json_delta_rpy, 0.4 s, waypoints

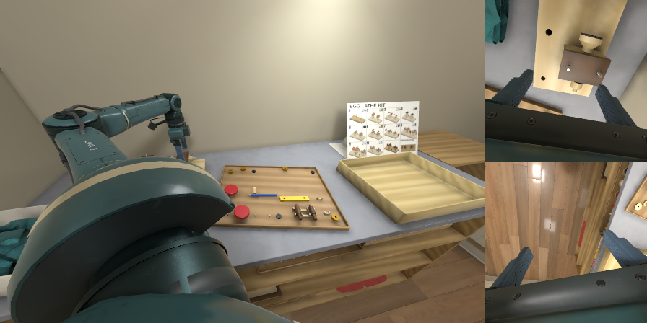R 480 -95 334, 0 0 -100, 0 100 0, 110. L 187 724 131, 2 0 -100, 39 92 1, 97. Base. Head 57 34. Camera 77 74 493, 45 69 -57, 84 -54 0

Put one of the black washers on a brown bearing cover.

{"right": {"position": {"x": -0.1, "y": 0.0, "z": 0.2}}, "left": {"position": {"x": 9.2, "y": -108.4, "z": 0.9}, "rotation": {"roll": 0.0, "pitch": 0.3, "yaw": -4.6}, "grip": 0.48}, "base": {"forward": 0.1, "left": 0.0, "turn_left": 0.0}}
